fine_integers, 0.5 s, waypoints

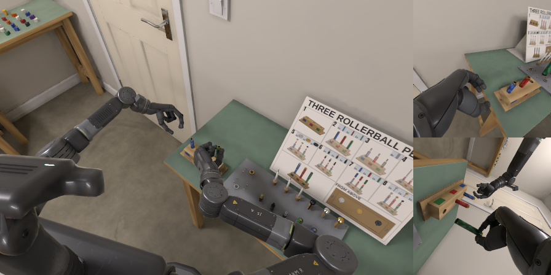R 500 -115 145, 92 -29 -28, 30 96 -1, 3, tips 16 34 124, 16 58 126, 7 45 63, -10 43 57, -22 42 51. L 615 89 59, -37 -56 -74, -84 55 1, 30, tips 15 -25 124, 23 -69 125, 6 -69 125, -10 -40 66, -21 -39 60. Base. Camera 17 -259 868, 57 21 -79, 29 -96 -5
50033,-11496,14506,2720,18393,-2178,311,1585,3371,12431,1577,5844,12567,666,4520,6336,-1014,4293,5650,-2176,4193,5123,61457,8908,5873,11755,-21604,4427,2983,1502,-2451,12390,2331,-6934,12510,583,-6936,12482,-987,-4016,6639,-2104,-3934,5994,0,0,0

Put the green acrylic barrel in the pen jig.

50862,-9787,11139,3771,16860,-3298,0,1680,3872,12324,1685,5244,12368,663,4525,6324,-1085,4266,5670,-2133,4199,5103,61444,8949,5872,11759,-21603,4421,3022,1515,-2426,12394,2347,-6931,12497,581,-6954,12489,-990,-4016,6652,-2158,-3934,6009,-8,-7,0
